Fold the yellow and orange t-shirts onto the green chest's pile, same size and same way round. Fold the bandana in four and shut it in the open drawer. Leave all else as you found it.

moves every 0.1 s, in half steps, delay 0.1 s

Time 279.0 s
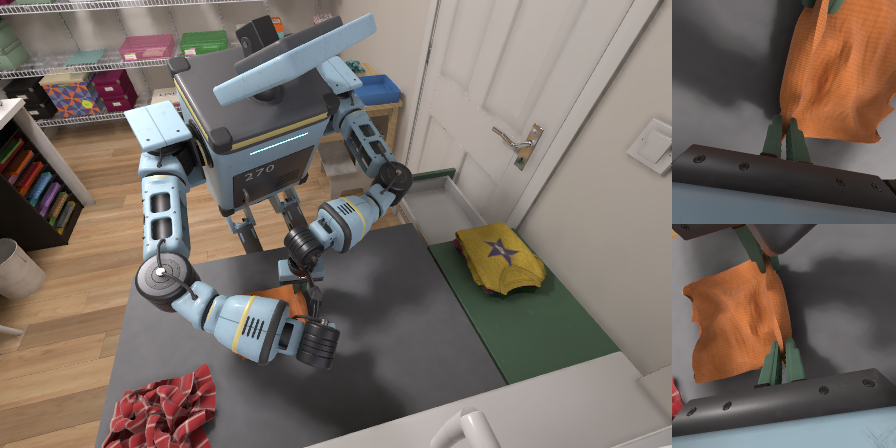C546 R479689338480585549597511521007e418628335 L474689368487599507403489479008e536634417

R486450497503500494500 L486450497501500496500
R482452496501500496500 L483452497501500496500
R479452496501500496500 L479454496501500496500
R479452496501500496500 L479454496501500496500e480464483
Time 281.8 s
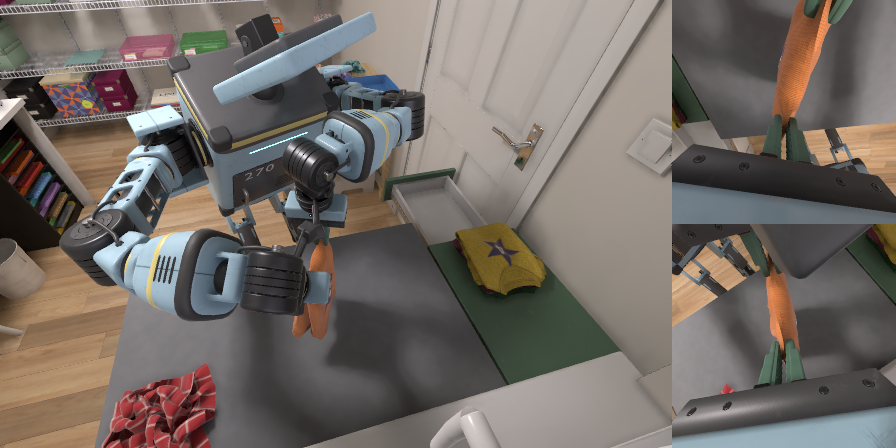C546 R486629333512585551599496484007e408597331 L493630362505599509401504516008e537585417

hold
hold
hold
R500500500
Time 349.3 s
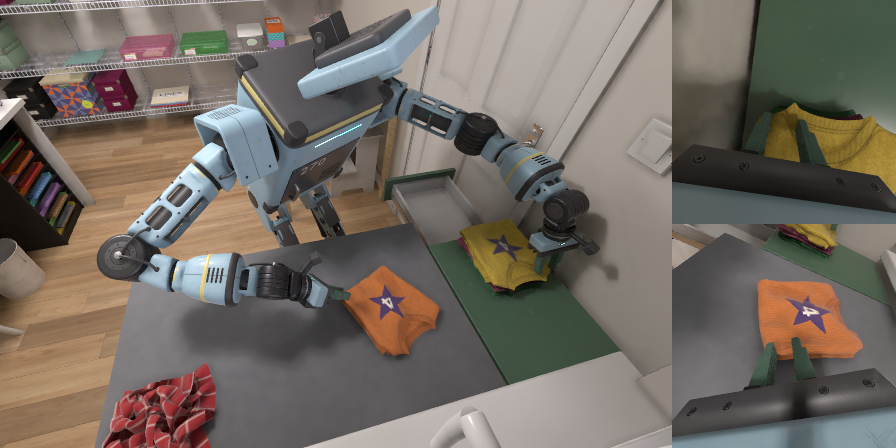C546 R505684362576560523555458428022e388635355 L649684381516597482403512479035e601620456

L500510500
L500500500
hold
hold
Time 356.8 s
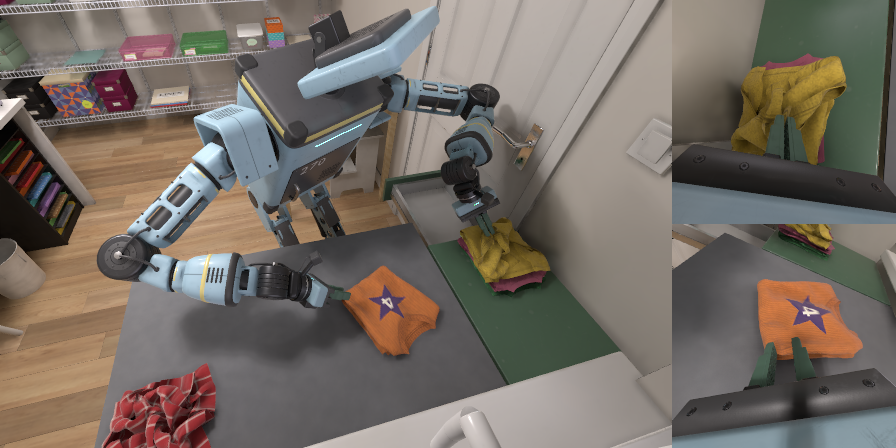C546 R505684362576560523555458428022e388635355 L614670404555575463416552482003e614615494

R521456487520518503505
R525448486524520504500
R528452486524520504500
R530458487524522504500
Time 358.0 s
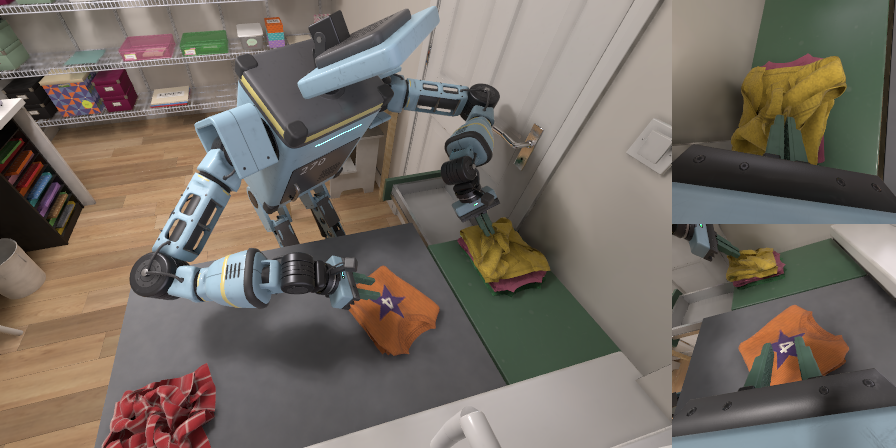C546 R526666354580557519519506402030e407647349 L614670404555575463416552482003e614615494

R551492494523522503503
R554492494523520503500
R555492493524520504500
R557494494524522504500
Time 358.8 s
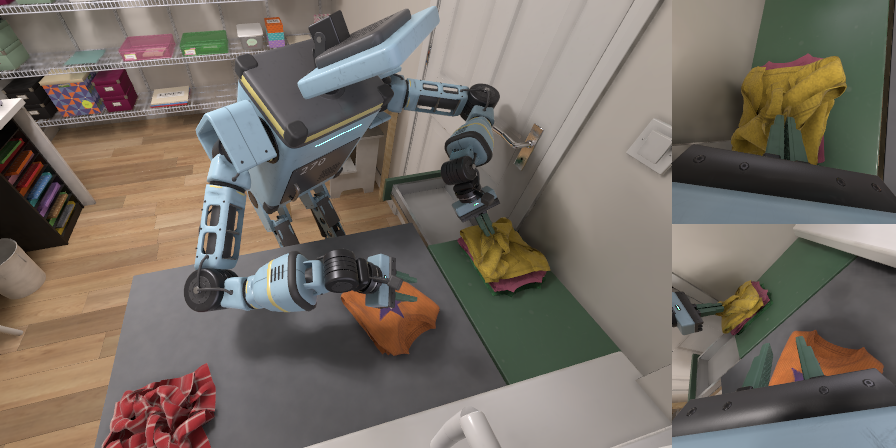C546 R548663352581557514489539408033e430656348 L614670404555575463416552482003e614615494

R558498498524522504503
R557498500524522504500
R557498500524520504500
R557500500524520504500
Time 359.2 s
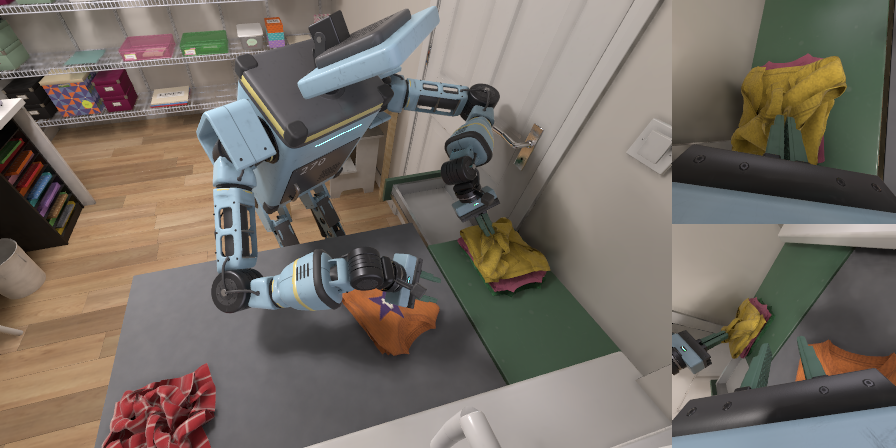C546 R562663352581557511472555421036e447659351 L614670404555575463416552482003e614615494

R557500500523522503500
R555502501523522503500
R555506501524520504500
R557506503524520504500
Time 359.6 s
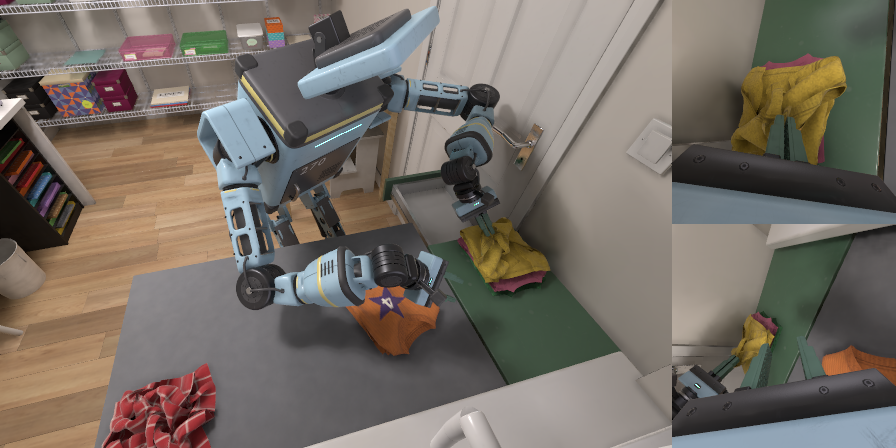C546 R574663352581558509459567438036e460660355 L614670404555575463416552482003e614615494

R557508503524522504500
R557510505524522504500
R557512505524520504500
R558514507523520503500
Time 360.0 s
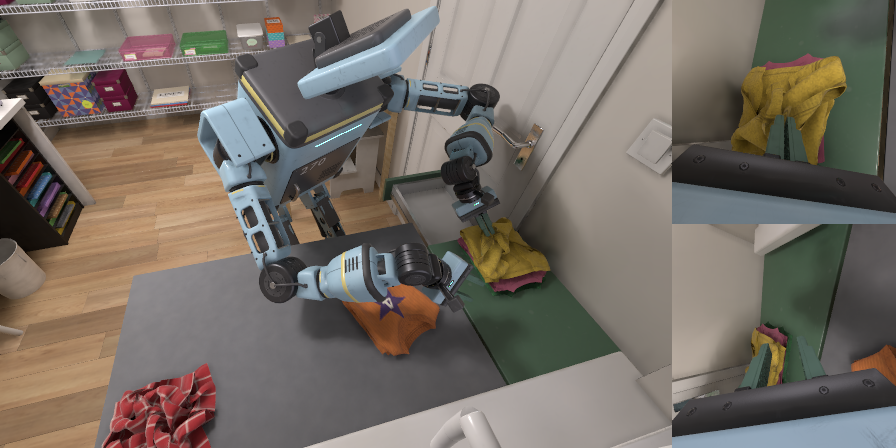C546 R585665353580559507449574455036e470660359 L614670404555575463416552482003e614615494

R558516507523522503500
R559516508524522504500
R559518508524520504500
R558518510524520504500
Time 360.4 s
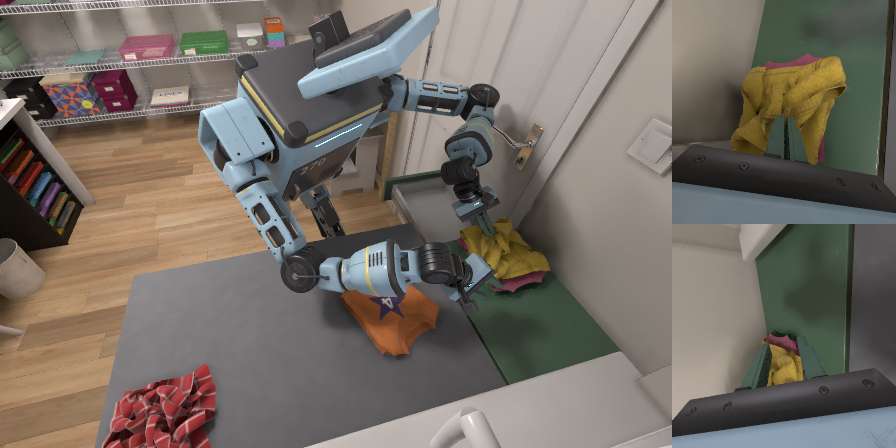C546 R599669355579561505441578480036e485656367 L614670404555575463416552482003e614615494

R554518511521520504500
R535510507514512503500
R511504503504504501500
L500500500
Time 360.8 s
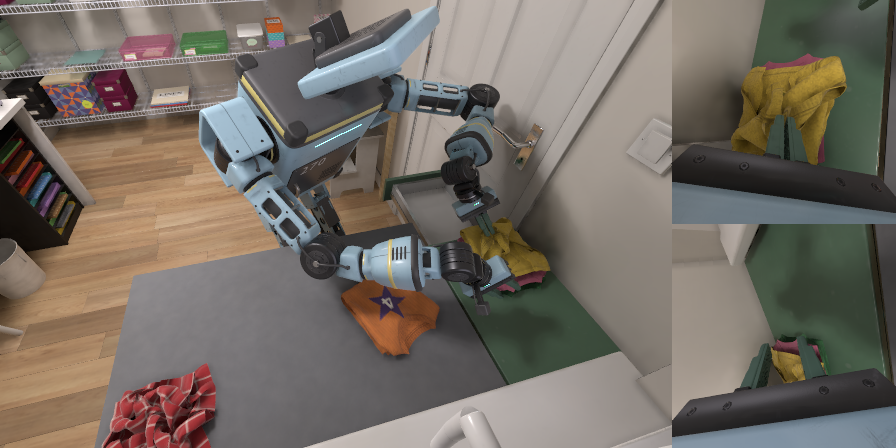C546 R609672356578562505438578497036e492653371 L614670404555575463416552482003e614615494

hold
hold
hold
L497500497 B500500501
L491500492499502499500 B501501504
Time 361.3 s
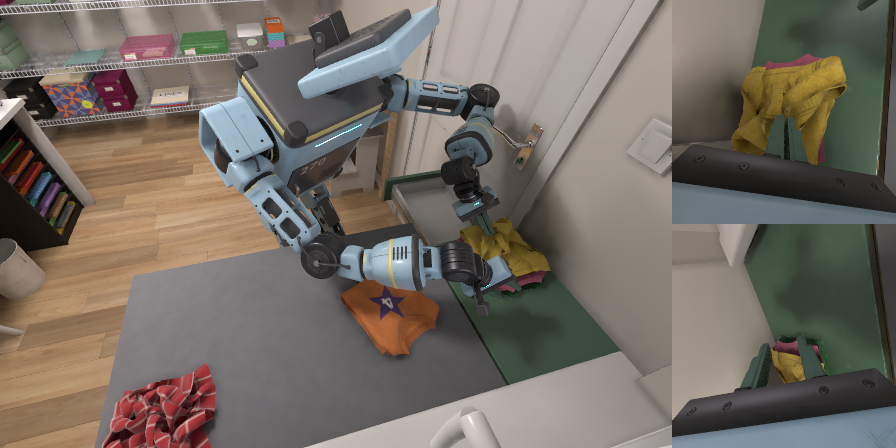C546 R609672356578562504438578497036e492653371 L614670404555575463416552482003e614615494

L484500485499504499500 B502503508
L479502476500506500500e497496472 B503505512
L473502468500506500500 B504506515
L466500463500506500500 B505507518
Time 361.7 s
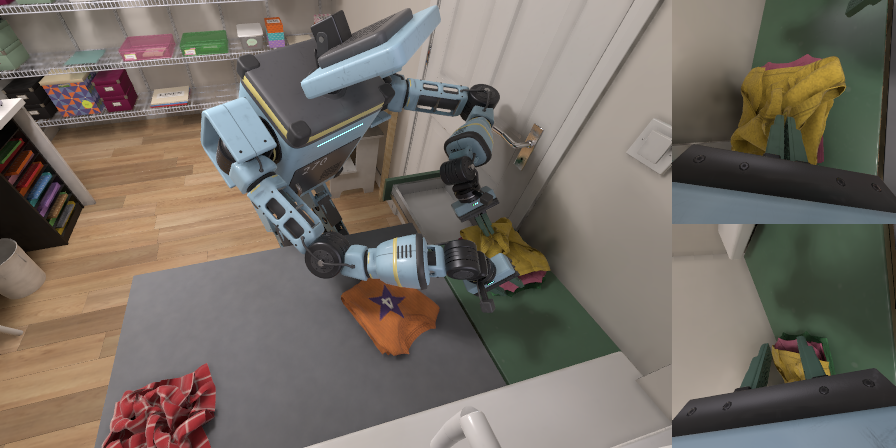C546 R613672360578562506438578495036e497653372 L613670404555575462417552482003e615615493

L462498459500508500500 B505508520
L460500458500508500500 B506508521
L462500459500508500500 B506508521
L462500459500508500500e491498455 B505508520
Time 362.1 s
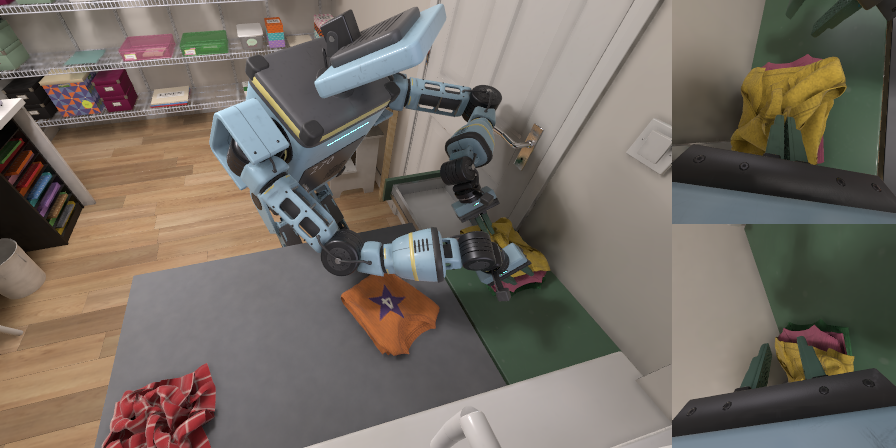C546 R622672368578562510438578492036e505653374 L614670404555575463417552482003e616616493

L464500462500508500500e491496458 B505507519
L467498468500508500500 B504506517
L476500473500506500500 B503505513
L480500480500504500500 B503504510
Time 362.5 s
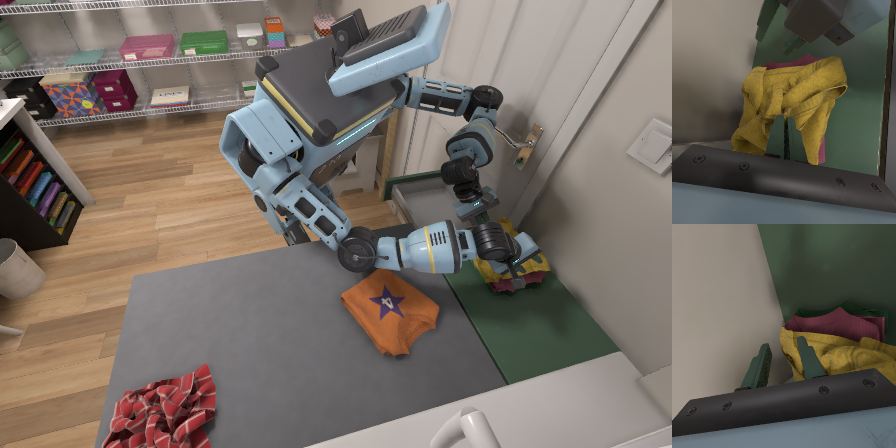C546 R632672378577562515439578488036e514653376 L614670404555575463417552482003e617615493

R500500500 L489500489 B502502506
L496500496
L499500499
hold
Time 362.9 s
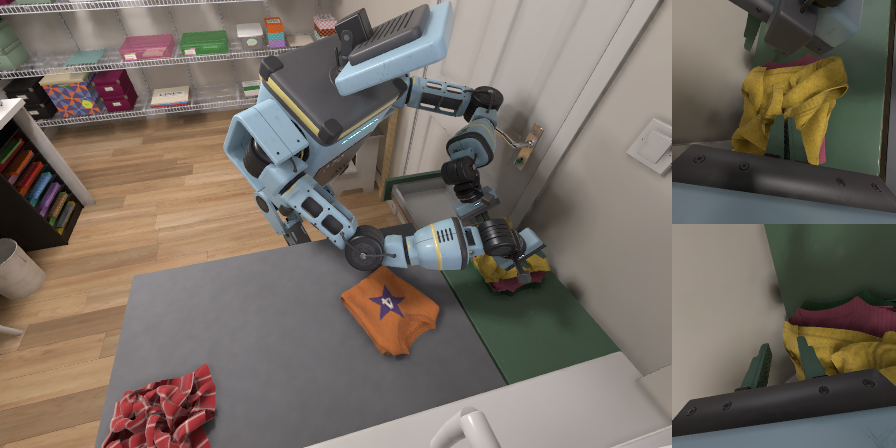C546 R635672381576562516439578487036e518653377 L614670404555575463417552482003e617616493

hold
hold
hold
hold
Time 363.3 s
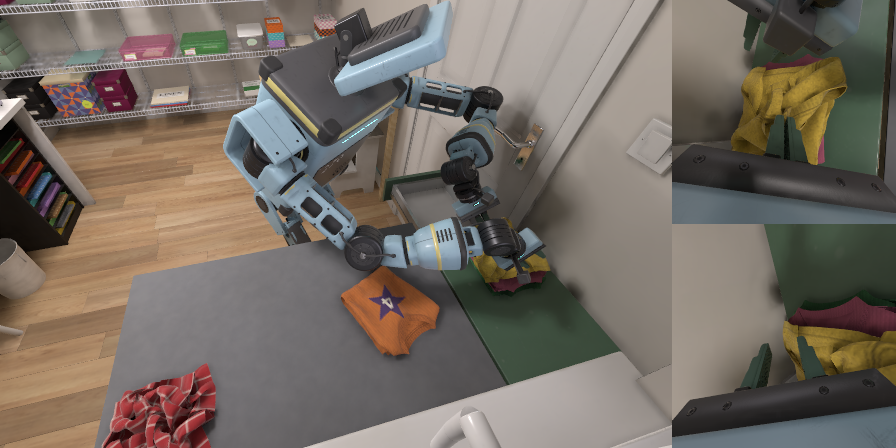C546 R635672381577562516439578487036e517653377 L614670404555575463417552482003e617616492

R500500500489490497500
R501500501476480496500
R501500501473478496500
R501500501473478496500
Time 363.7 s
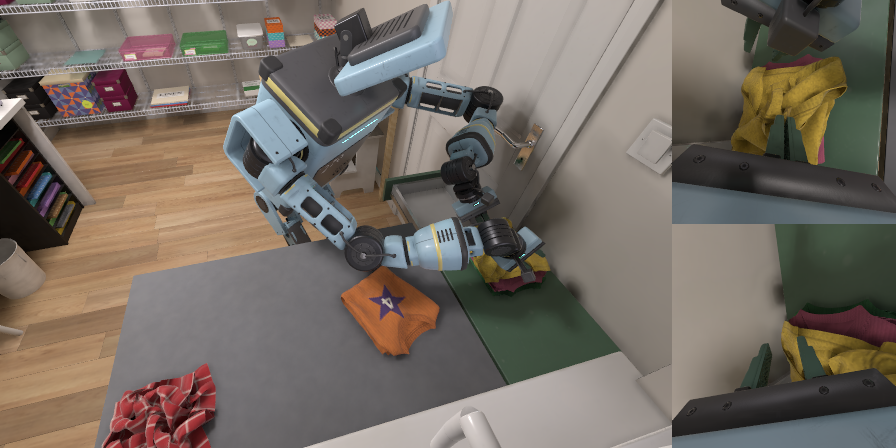C546 R635672381576562517443577473036e517652376 L614670404555575463417552482003e617616492

R501502501473476496500
R503500503472476494500
R503500503472478494500
R503502503473478496500
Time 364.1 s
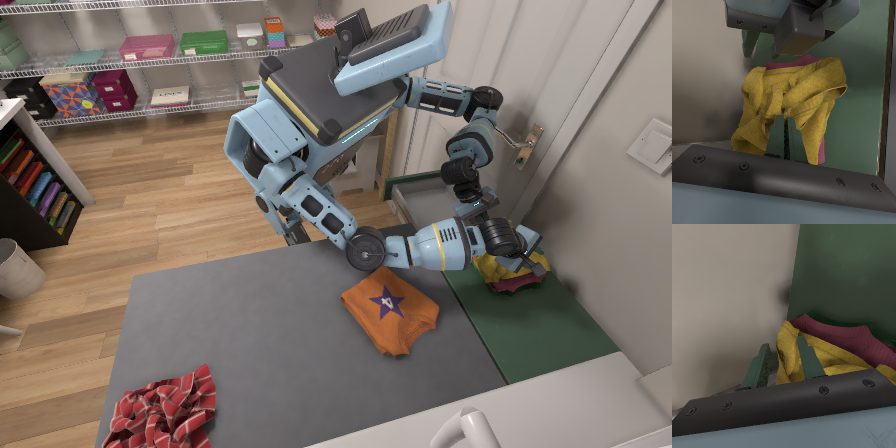C546 R636672381576563517452571448036e518650375 L614670404555575463417552482003e617616492

R506502503473476496500
R507500504473476496500
R506500506473476496500
R506502506472478494500
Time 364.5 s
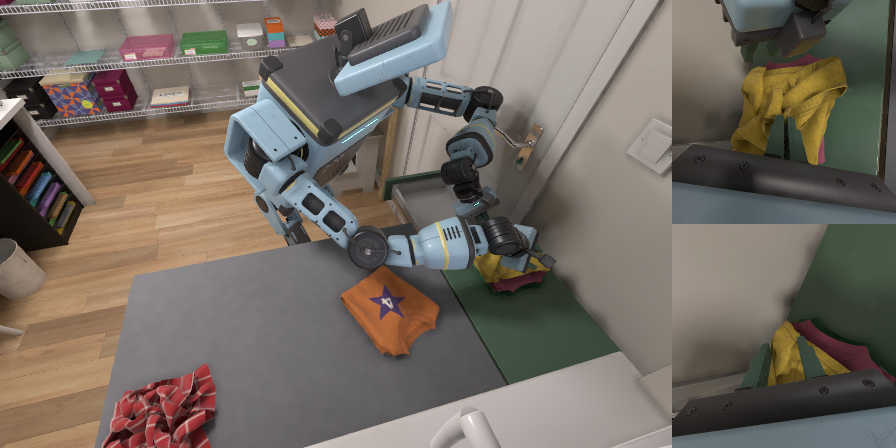C546 R637672382575564517465560428036e519648374 L614670404555575463417552482003e617616492

R507502504472478494500
R506502506473476496500
R507502507473476496500
R509502506473478496500
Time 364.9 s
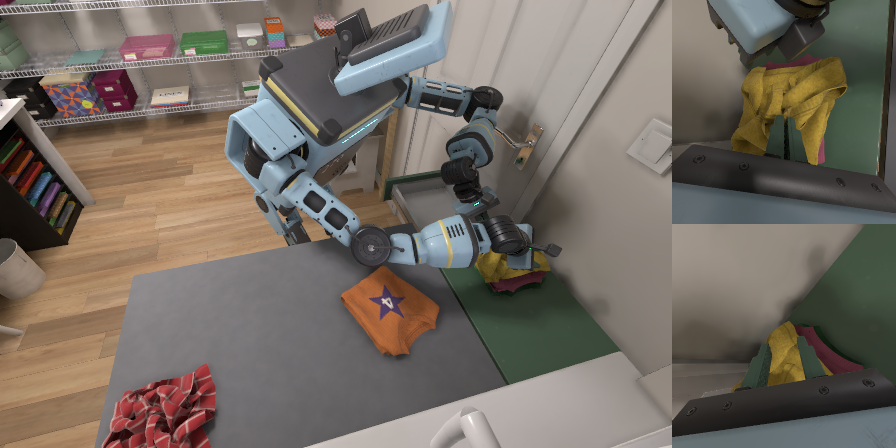C546 R638673383574565517484542411036e521645373 L614670404555575463417552482003e617616492

R509502506473478496500
R509504506472476494500
R509504506472476494500
R510504507473478496500
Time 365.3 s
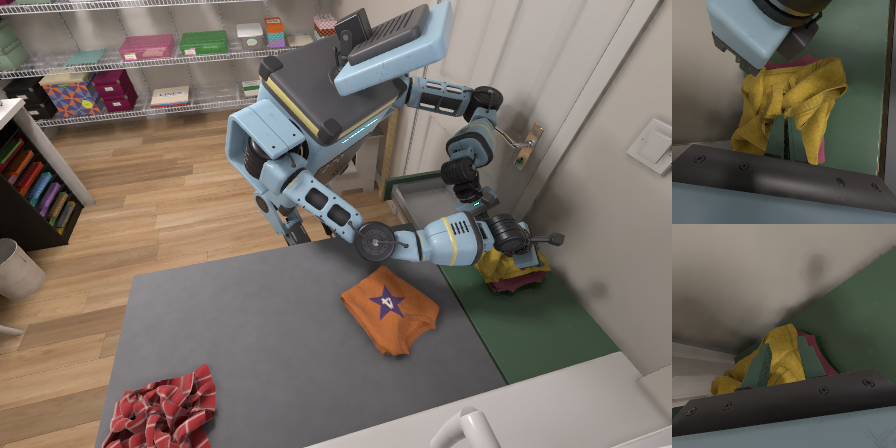C546 R640673384574566516502522403036e522642374 L614670404555575463417552482003e617616492

R510502507475478494500
R510506507475478494500
R511512508479482496500
R514520511483486497500
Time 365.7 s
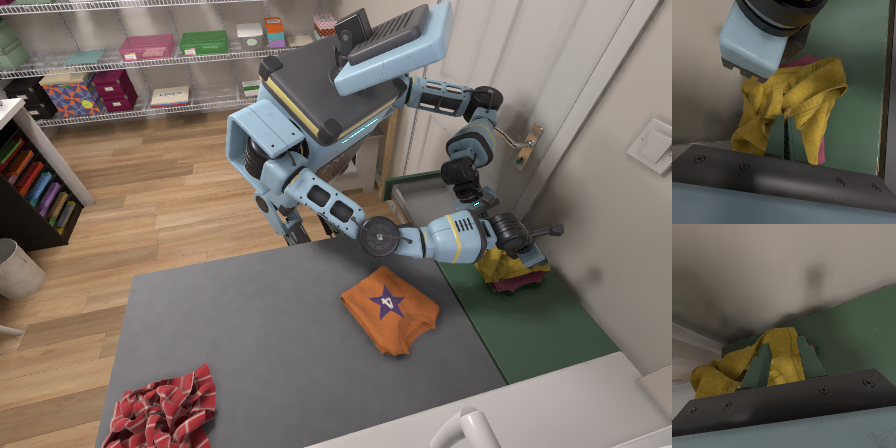C546 R642674386574566516516506401036e524640375 L614670404555575463417552482003e617616492

R517532511490492499500
R517538511
R510528507
hold
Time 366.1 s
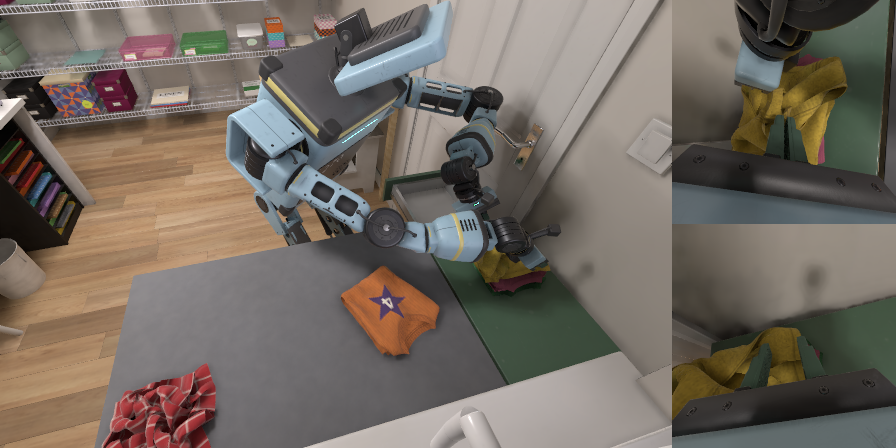C546 R645681388574566516521500402036e528639381 L614670404555575463417552482003e617616492

R499500499
hold
L500500500
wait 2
R500502503
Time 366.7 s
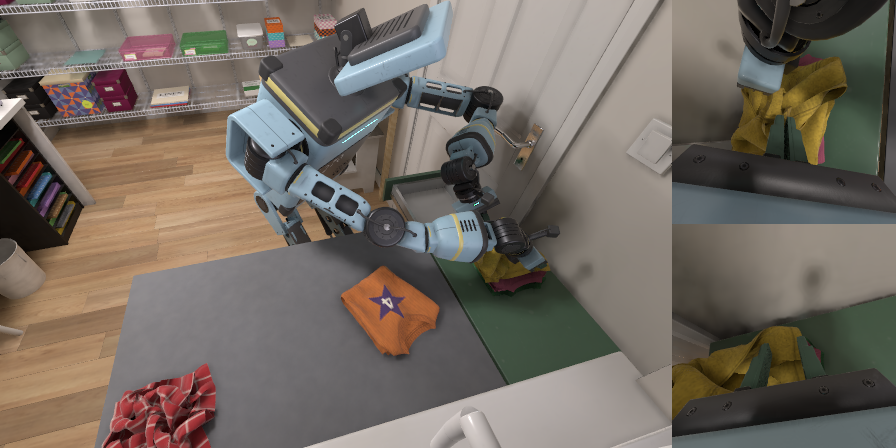C546 R645681388574566516521500402036e528639382 L614670404555575463417552482003e617616492

R499506504
R499508507
R499508504501500501500
R500508503
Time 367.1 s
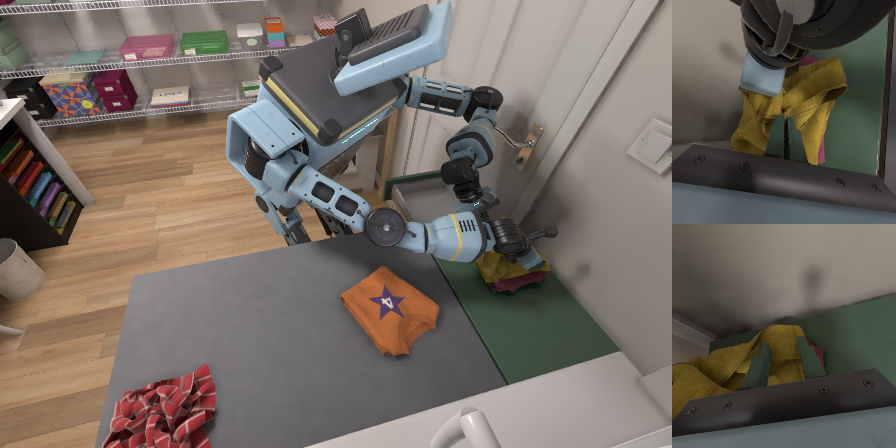C546 R645683389574566516521500402036e528640382 L614670404555575463417552482003e617616492

R500510500
R499510501
R499510501
R500510500
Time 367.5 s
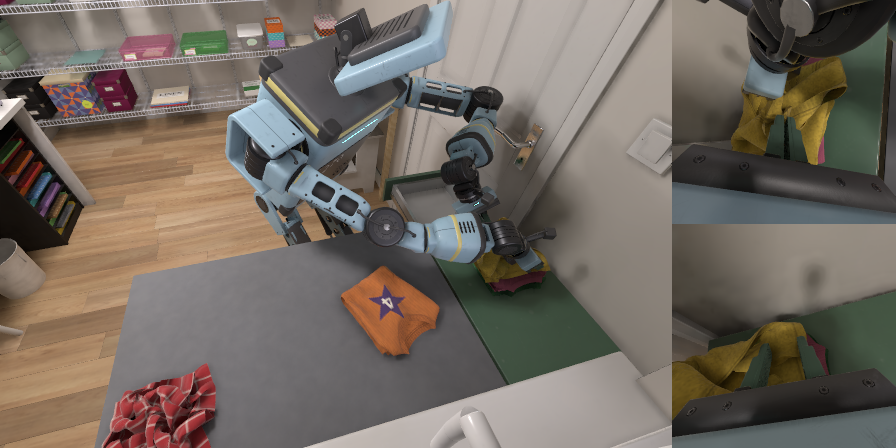C546 R645685389573566516521500402036e528641383 L614670404555575463417552482003e617616492

R500512500
R500500500
hold
hold
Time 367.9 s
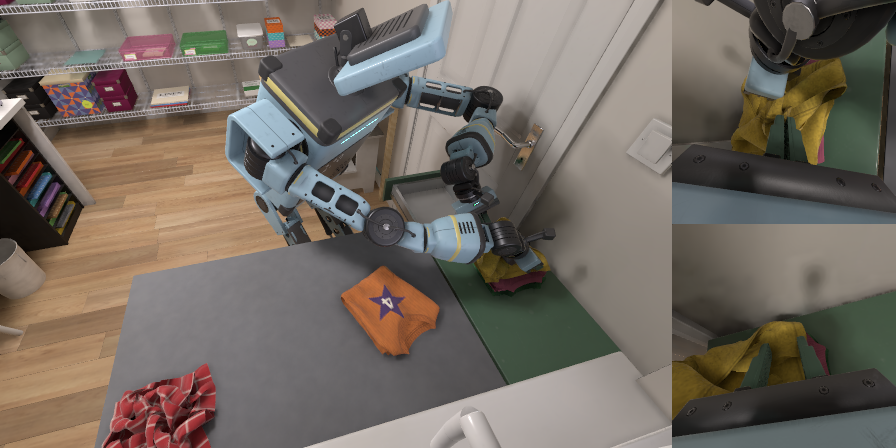C546 R645685389573566516521501402036e528641383 L614670404555575463417552482003e617616492

hold
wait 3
R499500499500500500490
R499500499499500499490
R499502499499500499490
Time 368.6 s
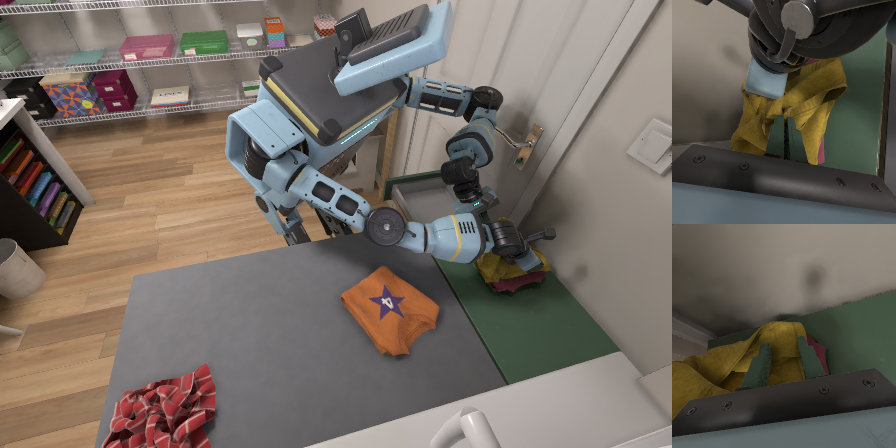C546 R645685389573566516521500402026e528641383 L614670404555575463417552482003e617616492

hold
hold
R500500500500500500490
R500500500499500501490
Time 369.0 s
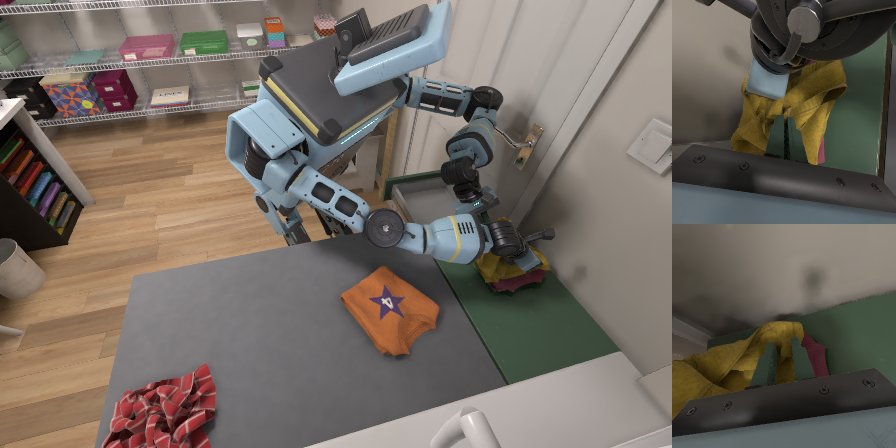C546 R645685389574566516521500402021e527641383 L614670404555575463417552482003e617616492

R500502500499500501503
hold
hold
R500500500500500500493
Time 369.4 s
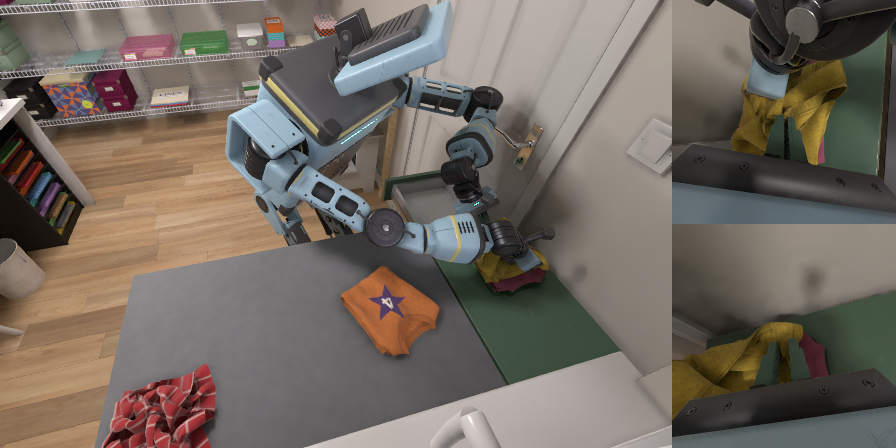C546 R645685389574566515521499402014e527641383 L614670404555575463417552482003e617616492

hold
hold
hold
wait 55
R499492499501500501500
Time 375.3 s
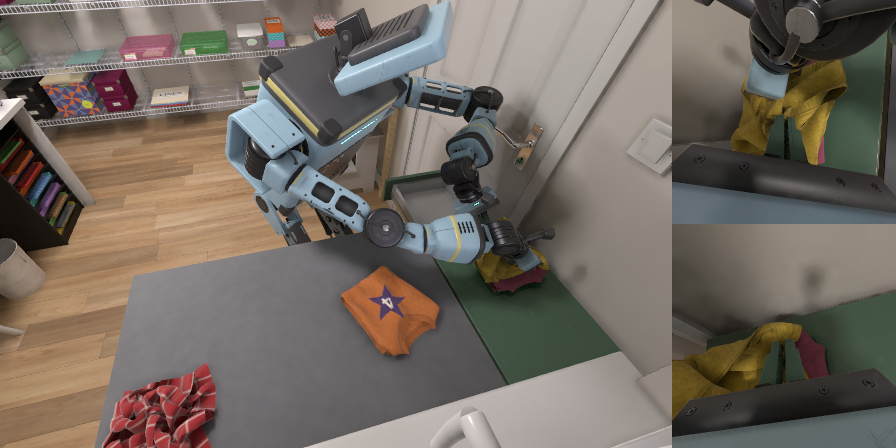C546 R645685389574566515521499402006e527641383 L614670404555575463417552482003e617616492

R494484497501500504500
R489482494500500506500
R486486492499500507500
R483490492499500507500
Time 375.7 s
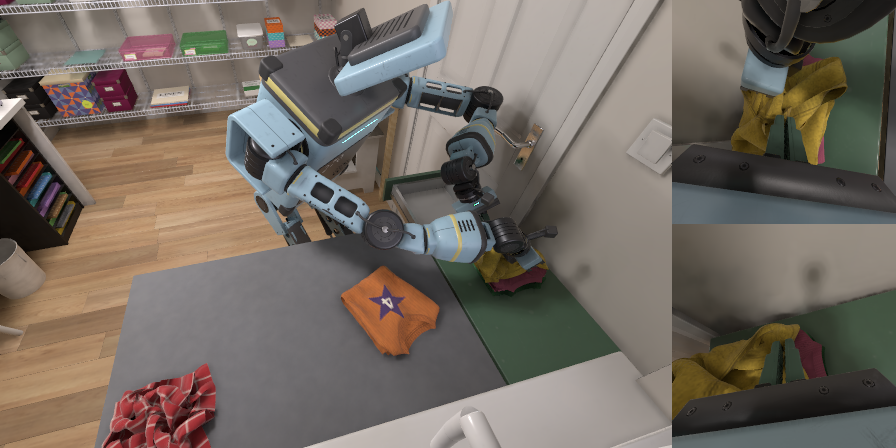C546 R643682388571569515521500402006e526640380 L614670404555575463417552482003e617616492

R479494493499500507500
R477498494499500507500
R480498494
R489498497500500503500
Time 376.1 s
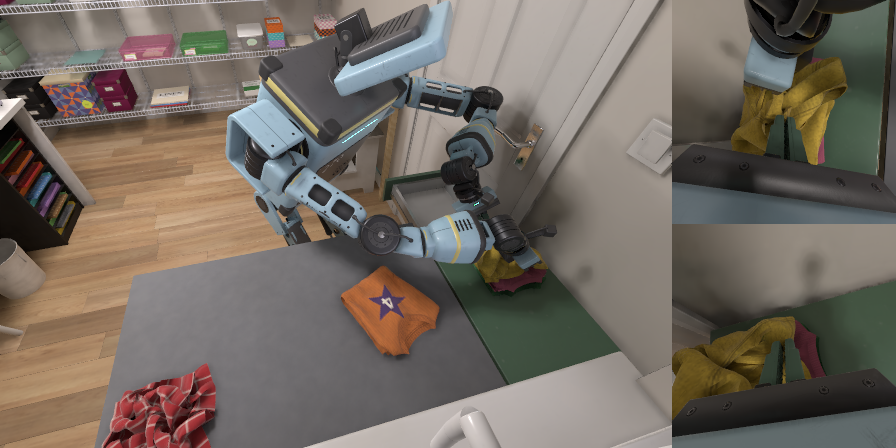C546 R639681387568572515521500402006e524641376 L614670404555575463417552482003e617616492

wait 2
R500500500
hold
R499500499
R492500497499500501500
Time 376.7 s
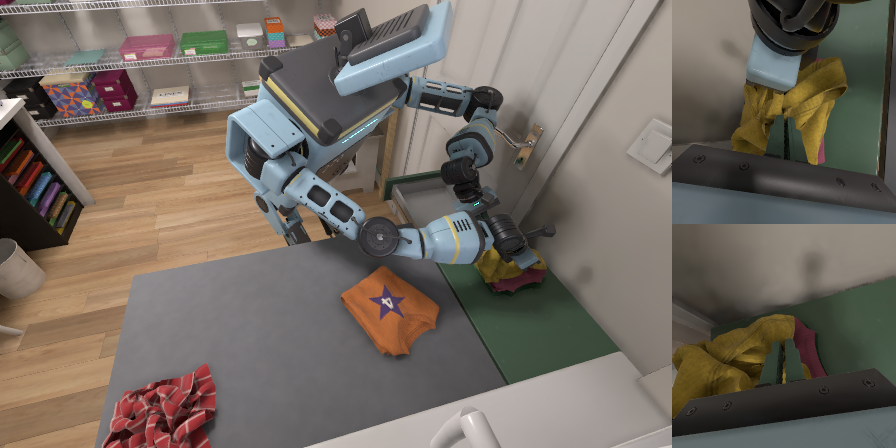C546 R638681386567572515521501402006e523641375 L614670404555575463417552482003e617616492

R483500494499500504500
R480500492499498504500
R480502492499498504500
R482502493499500504500
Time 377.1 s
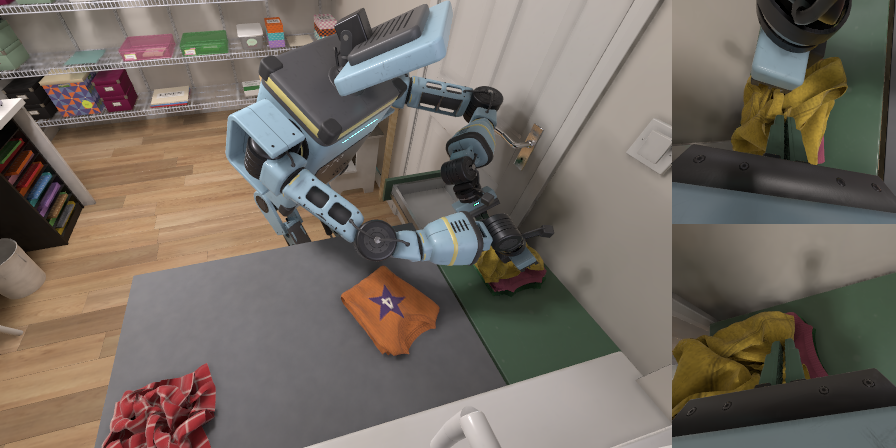C546 R634681385565574514521500402006e521642372 L614670404555575463417552482003e617616492

R480502492497500506500
R480504492499500507500
R482504493500500506500
R489502494
